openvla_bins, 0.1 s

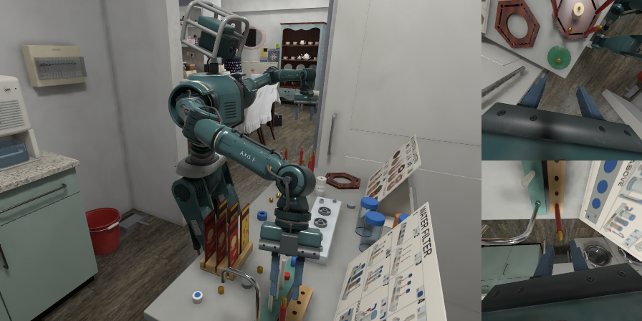R 84 247 537, -11 99 -3, 97 10 -22, 30. L 321 -218 1435, -1 93 37, -98 -9 19, 60. Base. Camera 1436, 1 -93 -37

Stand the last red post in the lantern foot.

128 137 132 127 128 128 70 128 128 128 128 128 128 140 128 128 128
